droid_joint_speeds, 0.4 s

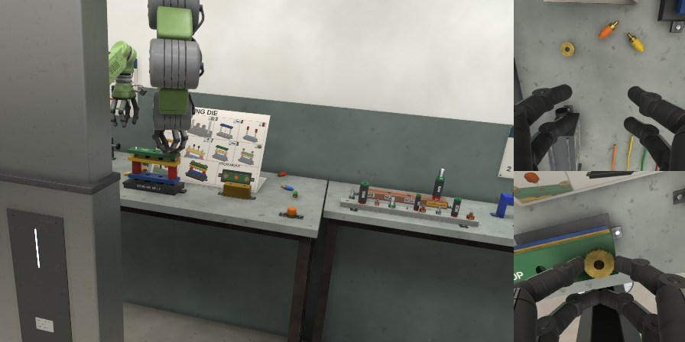R joints -25 -42 75 77 123 143 -110, 362 -66 152, 0 0 -100, -20 -98 0, 24, tips 19 -20 146, 18 20 146, -18 6 142, -18 -6 142. L joints 0 6 46 64 112 157 111, 546 201 186, 0 0 -100, -100 1 0, 56, tips 18 36 146, 18 -36 146, -18 -36 146, -18 35 146. Torso joints 791. Base. Camera -844 -605 499, 94 18 -30, 22 -97 7

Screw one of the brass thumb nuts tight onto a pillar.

[-0.05, 0.38, -0.44, 0.21, -0.27, 0.33, 1.89, 0.93, 0.000, 0.000, 0.000, 0.000, 0.000, 0.000, 0.000, 0.000, 0.000, 0.000, 0.000, 0.000, 0.00, 0.00, 0.00, 0.00, 0.00, 0.00, 0.00, 0.55, 0.000, 0.000, 0.000, 0.000, 0.000, 0.000, 0.000, 0.000, 0.000, 0.000, 0.000, 0.000, 0.000, 0.000, 0.000, 0.000]
